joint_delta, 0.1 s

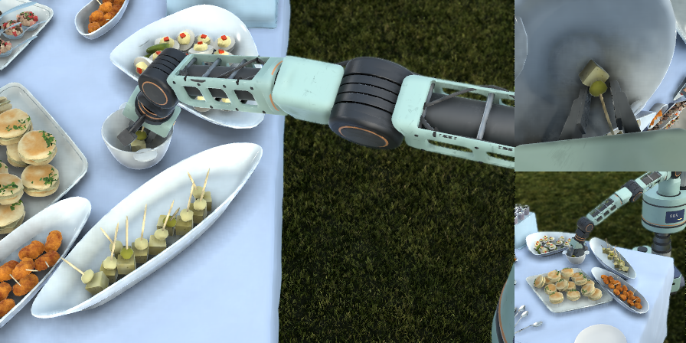R joints 59 92 -31 25 24 41 80, 354 -799 771, 3 -46 -89, 54 -74 40, 27. Torso joints 172. Camera 913 254 1866, -44 -55 -71, -79 61 2

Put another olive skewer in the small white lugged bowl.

R490478505541503484489500
